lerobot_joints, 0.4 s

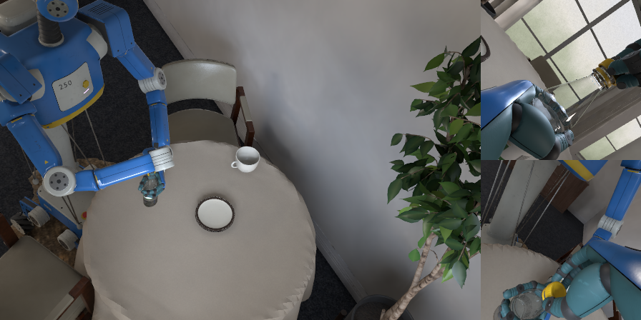R joints 54 22 -46 82 93 -101 -83, 469 14 946, -1 1 -100, -83 56 1, 23, tips 16 26 125, 22 64 126, 4 65 125. L joints 13 30 -52 80 -3 33 129, 462 -25 847, -14 -98 14, -99 15 7, 2, tips 16 -37 120, 22 -59 121, 4 -48 113. Torso joints 657. Base. Camera 1209 -778 2402, -27 56 -78, 81 58 13
{"right_j1.pos": 54.3, "right_j2.pos": 22.0, "right_j3.pos": -45.7, "right_j4.pos": 82.0, "right_j5.pos": 92.6, "right_j6.pos": -100.6, "right_j7.pos": -83.3, "right_grip.pos": 24, "right_thumb_x.pos": 16.5, "right_thumb_y.pos": 26.3, "right_thumb_z.pos": 124.6, "right_index_x.pos": 21.7, "right_index_y.pos": 63.6, "right_index_z.pos": 125.5, "right_middle_x.pos": 3.9, "right_middle_y.pos": 65.0, "right_middle_z.pos": 125.3, "left_j1.pos": 13.2, "left_j2.pos": 30.1, "left_j3.pos": -52.1, "left_j4.pos": 80.0, "left_j5.pos": -3.0, "left_j6.pos": 32.5, "left_j7.pos": 129.5, "left_grip.pos": 2, "left_thumb_x.pos": 16.2, "left_thumb_y.pos": -36.7, "left_thumb_z.pos": 119.6, "left_index_x.pos": 21.9, "left_index_y.pos": -58.5, "left_index_z.pos": 121.3, "left_middle_x.pos": 4.3, "left_middle_y.pos": -48.4, "left_middle_z.pos": 113.1, "t1.pos": 656.8, "forward.pos": 0.0, "left.pos": 0.0, "turn_left.pos": 0.0}

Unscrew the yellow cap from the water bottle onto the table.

{"right_j1.pos": 74.1, "right_j2.pos": 20.1, "right_j3.pos": -71.6, "right_j4.pos": 71.2, "right_j5.pos": 107.7, "right_j6.pos": -105.4, "right_j7.pos": -121.2, "right_grip.pos": 8, "right_thumb_x.pos": 14.5, "right_thumb_y.pos": 45.4, "right_thumb_z.pos": 118.6, "right_index_x.pos": 20.7, "right_index_y.pos": 53.4, "right_index_z.pos": 122.4, "right_middle_x.pos": 4.1, "right_middle_y.pos": 59.4, "right_middle_z.pos": 123.4, "left_j1.pos": 22.3, "left_j2.pos": 32.7, "left_j3.pos": -60.0, "left_j4.pos": 73.8, "left_j5.pos": -5.3, "left_j6.pos": 42.6, "left_j7.pos": 136.8, "left_grip.pos": 0, "left_thumb_x.pos": 21.8, "left_thumb_y.pos": -69.8, "left_thumb_z.pos": 102.6, "left_index_x.pos": 20.2, "left_index_y.pos": -41.0, "left_index_z.pos": 114.9, "left_middle_x.pos": 5.2, "left_middle_y.pos": -46.7, "left_middle_z.pos": 112.1, "t1.pos": 656.8, "forward.pos": -0.2, "left.pos": 0.0, "turn_left.pos": 0.0}
